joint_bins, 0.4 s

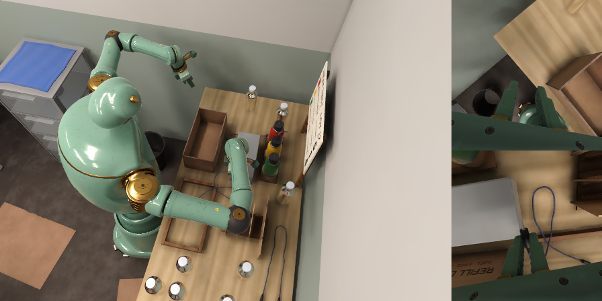R joints 89 46 -92 113 114 -102 133, 439 -190 145, -1 1 -100, -56 -83 0, 11. L joints 84 71 -75 125 102 -99 83, 458 308 216, 33 -2 -94, -3 -100 1, 28. Torso joints 319. Base. Camera 118 -691 1355, 24 44 -87, 89 -45 2

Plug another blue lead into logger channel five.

130 82 115 97 119 139 155 0 128 128 128 128 128 128 129 64 128 128 128 128
